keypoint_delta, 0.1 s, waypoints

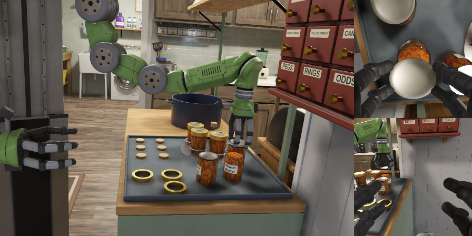R -224 255 630, 96 0 27, 27 0 -96, 81, tips 18 -49 147, 18 48 146, -18 48 146, -18 -49 147. L 232 331 956, 0 100 0, -3 0 100, 50, tips 18 33 146, 18 -33 146, -18 -34 147, -18 34 146. Base. Camera 485, 2 27 96, 100 -7 0

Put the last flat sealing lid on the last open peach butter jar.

R500499500499502504501502495t500500500i500500500m500500500r500500500 L496513502500499487499499515t500497499i500503499m500503500r500496499 B499500500
